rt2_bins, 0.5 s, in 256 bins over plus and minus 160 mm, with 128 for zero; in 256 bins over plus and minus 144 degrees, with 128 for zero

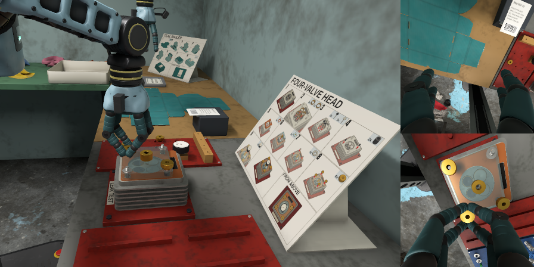R 301 -397 948, 1 0 -100, 82 -57 0, 0, tips 19 -6 131, 19 8 131, -19 7 131, -19 -6 131. L 517 134 1090, 0 0 -100, 0 -100 0, 112, tips 19 66 131, 19 -66 131, -19 -66 131, -19 66 131. Base. Camera 155 -934 1213, 47 80 -38, 87 -48 7

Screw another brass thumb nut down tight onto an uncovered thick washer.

0 125 123 122 128 128 132 255 128 128 128 128 128 128 128 128 128 128 128 128 128 128 128 128 128 128 0 128 128 128 128 128 128 128 128 128 128 128 128 128 128 128
